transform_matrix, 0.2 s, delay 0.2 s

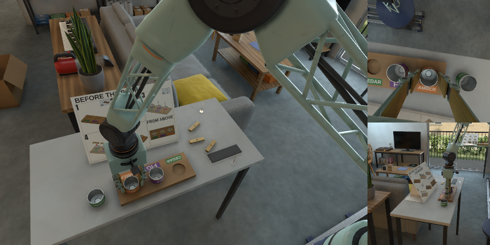R 604 527 60, 0 0 -100, -2 100 0, 61. Base. Camera 172 569 872, 59 -33 -73, -41 -91 8
matrix: -1.000 -0.023 -0.002 0.604 -0.023 1.000 0.000 0.527 0.002 0.000 -1.000 0.060; gripper: 0.061
base: 0.000 0.000 0.000

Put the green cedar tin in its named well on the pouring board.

matrix: -1.000 -0.022 -0.001 0.604 -0.022 1.000 0.000 0.527 0.001 0.000 -1.000 0.062; gripper: 0.074
